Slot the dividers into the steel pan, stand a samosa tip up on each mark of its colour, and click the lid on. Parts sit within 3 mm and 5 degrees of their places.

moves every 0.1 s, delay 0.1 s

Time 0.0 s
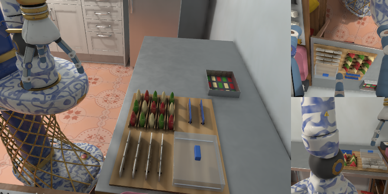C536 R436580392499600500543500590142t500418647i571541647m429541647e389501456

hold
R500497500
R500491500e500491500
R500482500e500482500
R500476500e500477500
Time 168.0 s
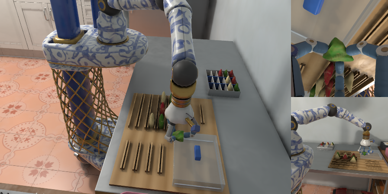C536 R530644389500600500401500512033t500469632i519511632m481511632e523547463

Rt500498502i502501500m499501500
Ri502501500m498501500
Rt500497504i503502500m497502500
Rt500497505i506503500m494503500
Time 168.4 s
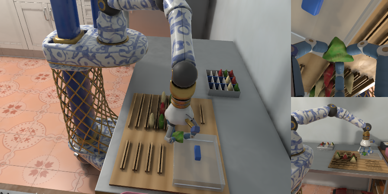C536 R530644389500600500401500512036t500468634i520512632m480512632e523547463

Rt500497503i508505502m492505502
Rt500498501i507504502m493504502
Rt500495501
Rt500497499
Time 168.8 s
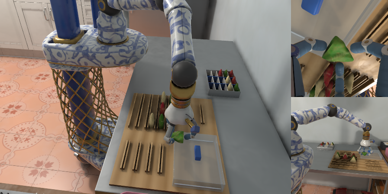C536 R530644389501600500401501512049t500466637i527516634m473516634e523547463

Rt500495500
R500499500t500498498
R500494500t500500498
R500487500t500503497
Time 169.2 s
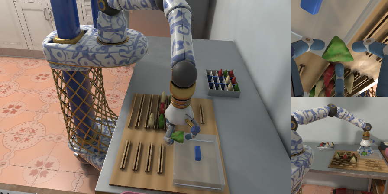C536 R530644389500600500401500512054t500462636i529517634m471517634e523547463

R500477500t500504499
R500470500
R500473501
R500481500
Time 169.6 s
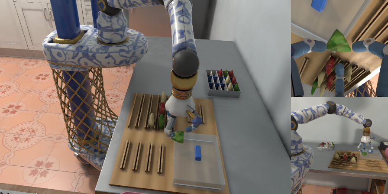C536 R530634389501600500401501512051t500466634i529517634m471517634e523542464

R500491500
hold
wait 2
Rt500494505i505503505m494503505
Rt500479512i518511512m481510512
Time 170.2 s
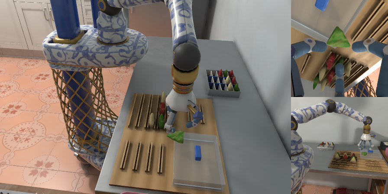C536 R530631389500600500401500512051t500466634i529517634m471517634e522539465

Rt500466513i530517513m470517513
Rt500463508i535520508m465520508
Rt500472501i524513502m477514502
Rt500483498i515508498m485508498
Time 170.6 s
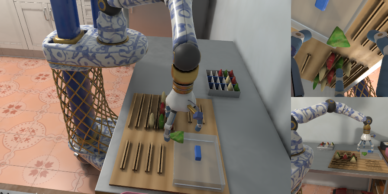C536 R530631389500600500401500512126t500429648i562536648m438536648e522540465

hold
hold
Rt500499500m499501500
Ri501501500
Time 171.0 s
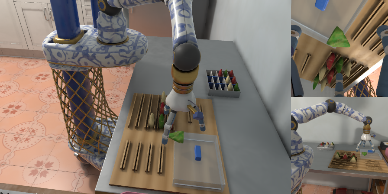C536 R530631389500600500401500512142t500418646i570540646m429540646e522540465

R499499500499500499500t500506500i497499500m503499500
R497500500498499496500t500512500i492495500m508495500
R494501501497498491500t500513500i489494500m510494500
R490501501496497486500t500510500i490494500m510494500
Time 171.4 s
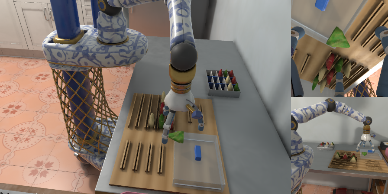C536 R529631389504600498401505511134t500426647i565538647m434538647e522538466

R487501501495496483500t500507500i490494500m510495500
R486501501495496482500t500505500i489494500m510495500e476478492
R487502501495496481500t500505500i489494500m510495500
R487502501495496481500t500505500i490494500m510494500
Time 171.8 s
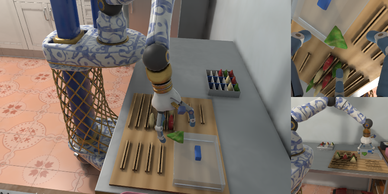C536 R525631390529595492404529504109t500435647i553530647m446531647e514529464

R486502501495495481500t500507500i489494500m510494500
R487503502495495481500t500508500i490494500m510494500
R487504502495495482500t500509500i490494500m510494500
R487503501495495482500t500509500i490494500m510494500
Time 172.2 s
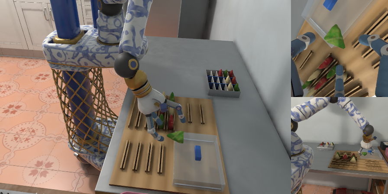C536 R521632390554583488416554495086t500443647i541524647m458525647e500524457

R487503501495495481500t500509500i490494500m510494500
R487504501494496481500t500508500i489494500m511494500
R487503501494496481500t500511500i489494500m511494500
R488504501495495481500t500512500i489494500m511494500
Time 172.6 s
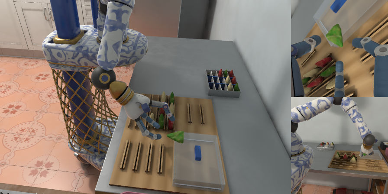C536 R516633391575565485434573485061t500454647i530517647m469518647e487528449

R488505501495495481500t500512500i491495500m510494500e473529481
R490507501495496481500t500512500i495497500m505497500
R493509501495496482500t500512500i497498500m505497500
R499514500496496485500t500509500m501499500
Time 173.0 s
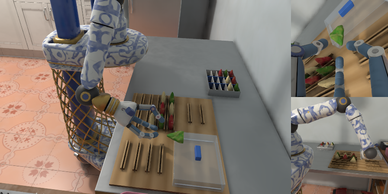C536 R512635391590541487457587475036t500469647i520512647m479512647e475539441

R505518500497497490500t500502499i494497498m507496498
R510518499t500502500i499500500m501499500
R510514499i498499499m502499499
R506508500t500505499i497498498m503498498
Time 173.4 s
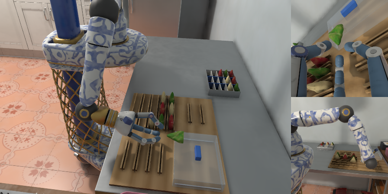C536 R515641391595529489468590471027t500475646i517510646m483510646e470552437

R503503500t500503500i501501500m499501500
R501500500t500502499i498499499m502499499
Rt500500501i503502502m497502502
Rm498501501
R500500500500500499500t500500501
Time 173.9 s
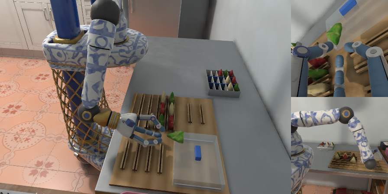C536 R516643391595530488468590471024t500478646i516510645m484510646e471554437

hold
hold
R505500500501502500500
R510501500503503500500
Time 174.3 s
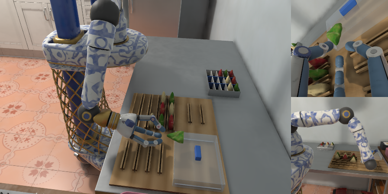C536 R516643391595529488469590471027t500478647i518511647m482511647e470554437

R515500499503503500500
R516500498503503500500
R515499498
R512499499
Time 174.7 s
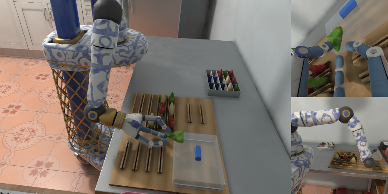C536 R521643390595529485468592476027t500478647i518511647m482511647e473553437

hold
hold
R500500500t500504500i497498500m502498500
Rt500506500i495497500m504497500
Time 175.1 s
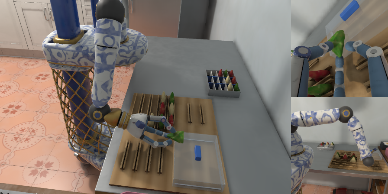C536 R524643390594529485468592476027t500478647i518511647m482511647e474553437

hold
Rt500506500i495497500m505498500
Rt500506500i495497500m505498500
Rt500501500i495497500m505498500
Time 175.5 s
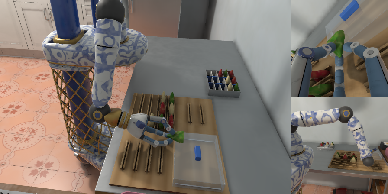C536 R524643390594529485468592476016t500484647i514508647m486508647e475553437

Rt500500499i499499499m505497500
Rt500505498i495497497m503498498
Rt500508497i494497496m504497497
Rt500507498i496497498m502498498
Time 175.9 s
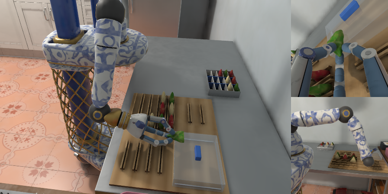C536 R524643390594529485468592476012t500485647i512507647m489507647e475553437

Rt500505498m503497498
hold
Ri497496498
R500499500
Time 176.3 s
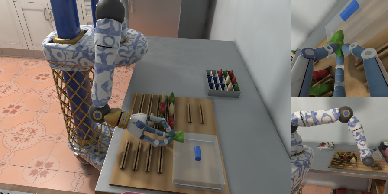C536 R524643390594529485468592476010t500487647i511507647m489507647e475553437

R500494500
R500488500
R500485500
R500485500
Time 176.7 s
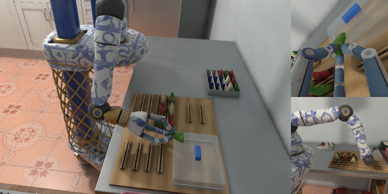C536 R524640390594529485468592476009t500487647i511506646m489506646e475551438

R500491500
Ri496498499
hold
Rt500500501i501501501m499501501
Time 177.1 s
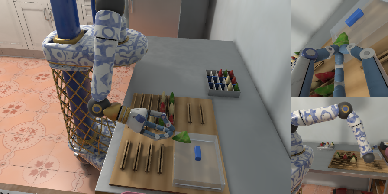C536 R524636390594529485468592476002t500491645i508504645m492504645e475547439

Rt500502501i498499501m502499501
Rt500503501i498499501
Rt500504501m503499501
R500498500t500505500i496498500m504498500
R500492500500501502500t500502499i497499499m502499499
